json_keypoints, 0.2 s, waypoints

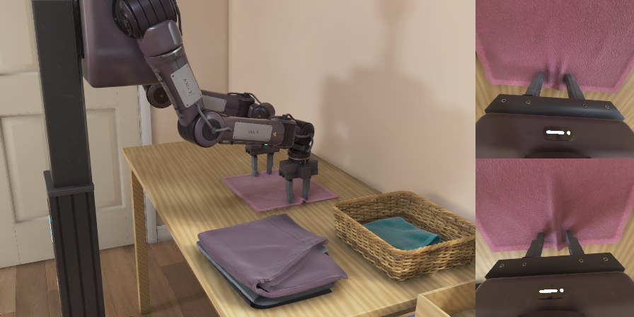R 540 -108 16, 1 0 -100, 100 0 1, 45. L 540 133 16, 0 0 -100, -100 0 0, 46. Base. Camera -202 -1309 623, 39 86 -33, 91 -41 1
{"right": {"points": [539.0, -107.8, 135.6, 507.2, -108.0, 15.4, 571.9, -107.8, 15.7]}, "left": {"points": [539.5, 133.5, 135.7, 506.8, 133.0, 15.7, 572.3, 133.2, 15.7]}, "base": [0.0, 0.0, 0.000]}

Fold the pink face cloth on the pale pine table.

{"right": {"points": [538.3, -107.6, 134.2, 506.9, -108.0, 14.0, 571.3, -107.7, 14.5]}, "left": {"points": [538.8, 133.0, 133.8, 507.7, 132.7, 13.7, 570.7, 132.9, 13.9]}, "base": [0.3, 0.0, 0.000]}
